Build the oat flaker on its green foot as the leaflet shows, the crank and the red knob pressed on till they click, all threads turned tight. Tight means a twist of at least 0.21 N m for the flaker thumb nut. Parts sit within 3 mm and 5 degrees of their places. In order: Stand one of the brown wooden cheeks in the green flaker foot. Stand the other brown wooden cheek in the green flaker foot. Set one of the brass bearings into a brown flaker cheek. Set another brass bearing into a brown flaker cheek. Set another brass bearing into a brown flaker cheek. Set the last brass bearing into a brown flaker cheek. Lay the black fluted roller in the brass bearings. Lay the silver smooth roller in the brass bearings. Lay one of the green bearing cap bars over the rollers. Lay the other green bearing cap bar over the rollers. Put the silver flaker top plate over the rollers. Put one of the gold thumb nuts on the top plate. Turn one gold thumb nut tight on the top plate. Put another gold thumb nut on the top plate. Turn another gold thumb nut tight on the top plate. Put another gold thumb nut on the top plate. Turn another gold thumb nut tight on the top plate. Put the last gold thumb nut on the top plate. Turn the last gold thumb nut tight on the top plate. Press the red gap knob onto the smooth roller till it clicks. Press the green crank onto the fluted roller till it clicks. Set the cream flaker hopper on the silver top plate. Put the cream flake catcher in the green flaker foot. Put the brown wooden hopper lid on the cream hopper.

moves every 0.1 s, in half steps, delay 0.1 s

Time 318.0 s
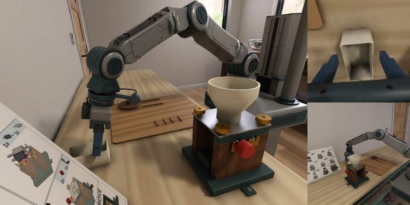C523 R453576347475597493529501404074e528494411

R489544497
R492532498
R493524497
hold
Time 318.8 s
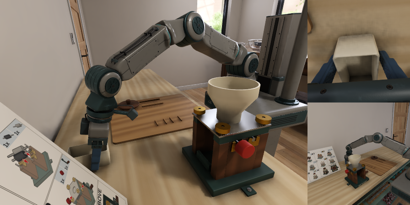C523 R451584346475597493530501404074e526499409

hold
hold
hold
R501496502500498500500
R503478501500494500500
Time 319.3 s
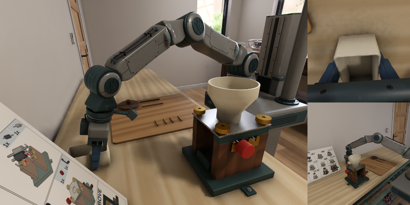C523 R451584346475597494530501405057e526499409

R505460501502488499500
R514462501506466494500
R523478500509442492500
R528490500509428492500
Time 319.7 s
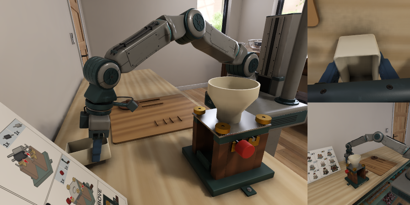C523 R453578346480598492546503411057e526497412

R532490499509424492500
R533492501506422491500
R533494501504422491500
R533494501502422492500e483508529
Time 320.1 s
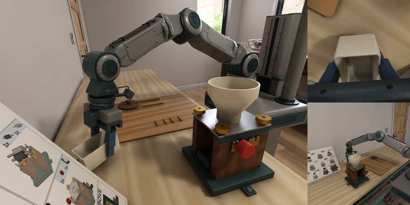C523 R460576346491599489586502450057e523497416

R533492501499422494500
R533492501496422493500
R533492501494422494500
R532492499492424495500
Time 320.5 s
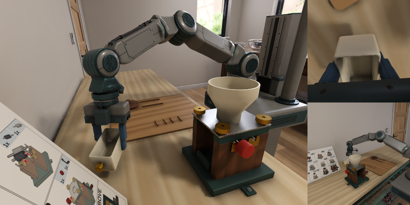C523 R467575346504599486600497504057e520498422

R533496501491424496500
R538510501488426496500
R539524502486430497500
R534530503489446497500
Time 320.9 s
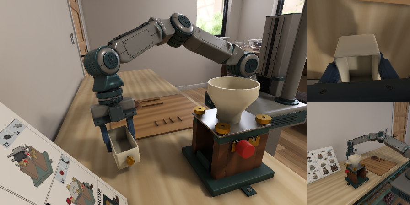C523 R474576346516597484583496556057e517500426

R527528502492464498500
R516518500495482499500
hold
hold
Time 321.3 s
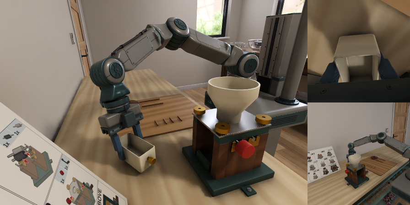C523 R479580347521596483568498573057e516502428

hold
R497510499502498503500
R497520499503498505500
R499522498
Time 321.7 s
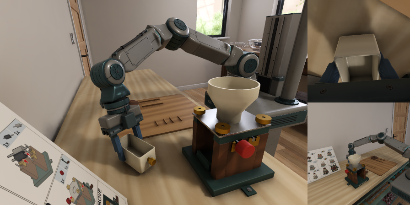C523 R479582347519597484567499574057e516503427

R500516500501500502500
R499508503
hold
hold
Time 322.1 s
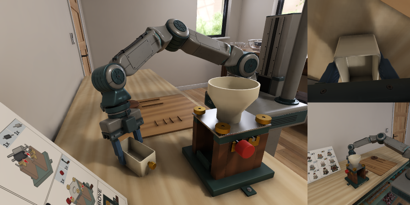C523 R479584347519597484567499574057e516503427

R500506500503500501515
hold
R500502500
hold
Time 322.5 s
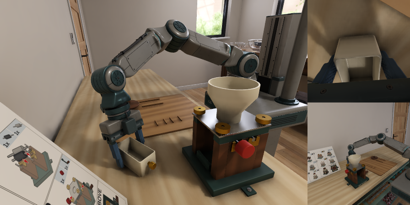C523 R479585347520597485567498574072e516504427

R498486504
R492466507
R489444509
R490432511
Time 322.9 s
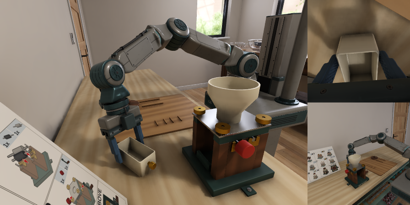C523 R477578348519597485567498574072e517501428

R508434493507500508500
R539446465520500521500e540454457
R568462435530500534500
R582478423534500538500
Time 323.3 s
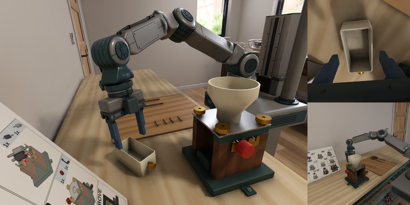C523 R484567342506600496568499574072e524492420

R574486429532500534500
R555490448524500525500
R532492471514500515500
hold
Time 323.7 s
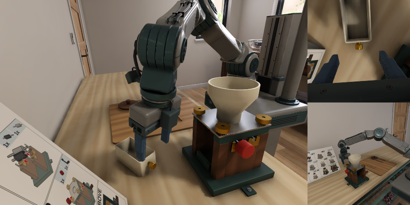C523 R496564330487598514568499574072e536489404

R502498499501500502500
R497500502
R500500500
R498510501500500500462
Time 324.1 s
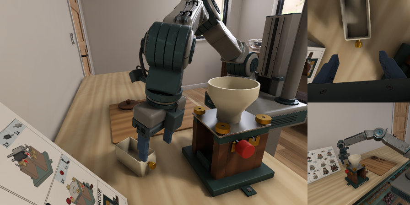C523 R496564330486598515568499574072e536489403

R497524502
R492540507500502500500
R492552510
R492554510
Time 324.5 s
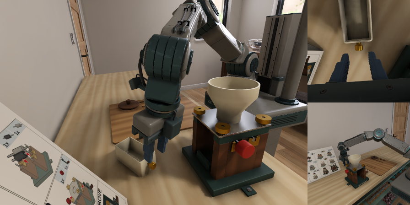C523 R495572331486598515568499573034e535492403

R492548507
R494538506
R496530505
R497520502
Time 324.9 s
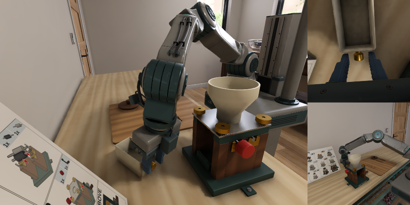C523 R494580333486598515568499573034e533495403

R498508501
hold
hold
hold
R500498500
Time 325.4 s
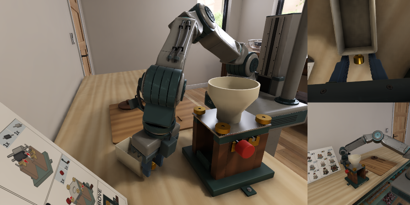C523 R494582333486598515568499573034e533495403

R502496499
hold
hold
hold
R501500502500500500474
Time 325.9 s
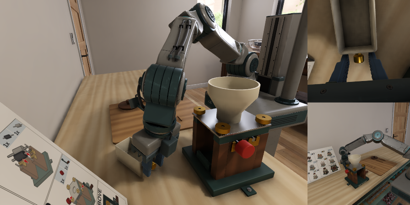C523 R494581333486598515568499573034e533495403

hold
hold
hold
hold
hold
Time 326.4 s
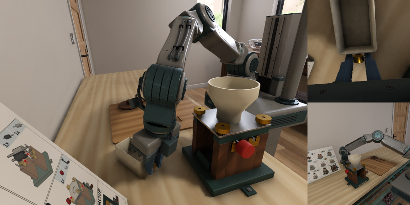C523 R494581333486598515568499573017e533495403

R500496500
R500478500
R500452500
R502416499
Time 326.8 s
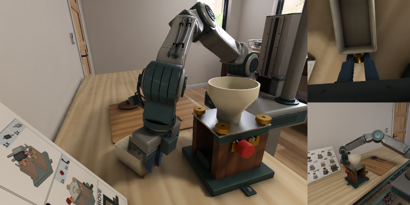C523 R494577333486598515568499573016e534493404

R503388501e515466514
R504370500
R504366500
R506366499
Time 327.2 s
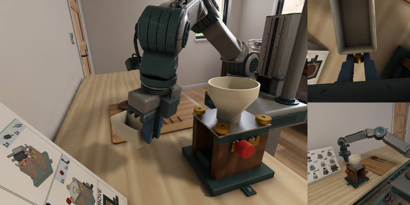C523 R494551332486598514568499573016e538486405

R508368498500498500500
R516370500500496500500
R538378501500490500500
R571402502500482500500
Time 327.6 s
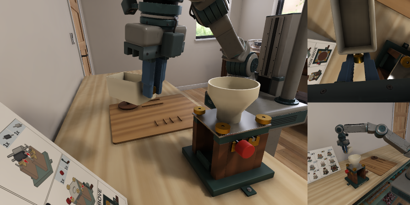C523 R499524332486598513566499575016e545480403

R601432504499472498500
R620466505501466497500e539434553
R629488504501464497500e539440553
R633498504499462498500e545446548
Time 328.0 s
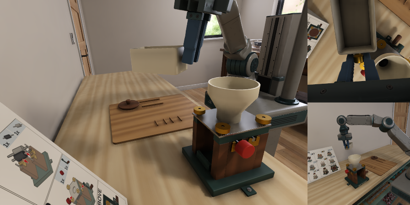C523 R522515333484598510547499588016e553467413

R636498504499462498500
R634498505499462498500
R631500505499462498500
R633500504500462500500
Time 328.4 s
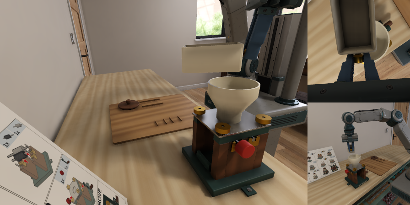C523 R550515334484599504520500598016e564458421

R633498504501462502500
R633498504501462502500
R631502505500462500500
R631510507499462503500e531488505
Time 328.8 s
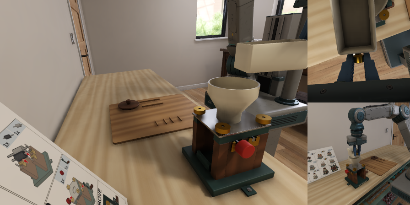C523 R578514335482598499493500600016e574453423

R622524513499464503500
R584562524501472502500
R542598535500482500500
R503618540
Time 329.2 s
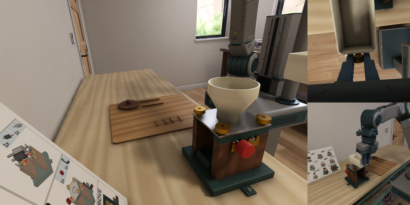C523 R597527340481598495472499596016e578452424

R483622541
R477624540
R478622541
R478618541
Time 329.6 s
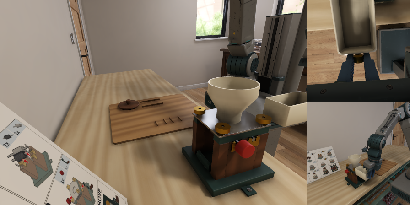C523 R593553348482598495472500596016e575453424

R479610538
R484584528
R491556520
R496526509
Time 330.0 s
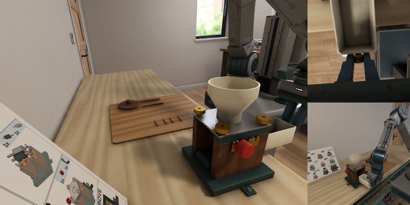C523 R590572355482598495472500596016e571456418

hold
hold
hold
R484500496502500499500
R467502492501500495500
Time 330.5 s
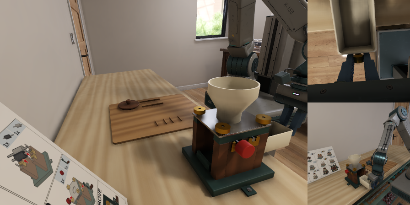C523 R589573355482598495472499596016e570456418

R453506488504500491500
R450508486504500491500e451522499
R457510486
R469512491
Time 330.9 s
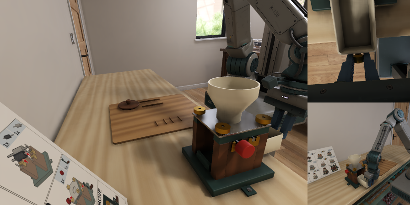C523 R580574352487599498472499596017e562460418

R484508496500498500500
hold
hold
hold
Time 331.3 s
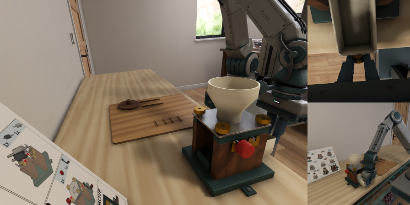C523 R577576351488599498471499596016e560461418

R488500496498502508509
R474500492494500518500
R465500488492500526500
R461500489491500531500
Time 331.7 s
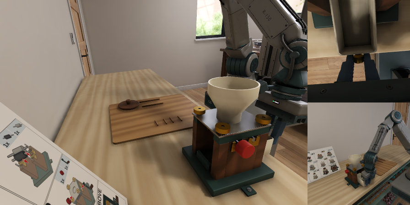C523 R573576350480598495471499596017e564460416

R458498488491500531500
R461498489491500531500
R462498491491500531500
R463498489491500531500
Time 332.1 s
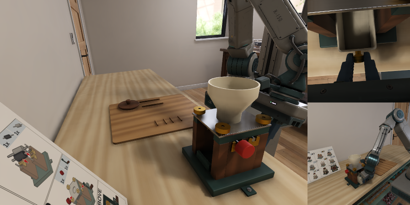C523 R565576348458590489472499596017e570459413

R465498488492500528500
R468498489493500523500
R472498492
R476498496499500505500
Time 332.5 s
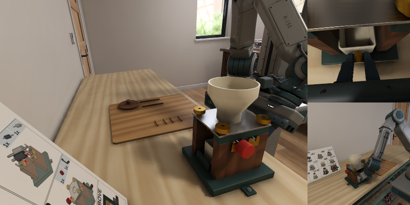C523 R557575345442580484472499596017e572460409

hold
R495500499500500500509
R496500500
hold
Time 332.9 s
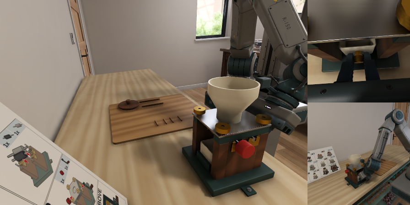C523 R556575345442580484471499596018e571461409

hold
hold
R496500500500502500522
hold
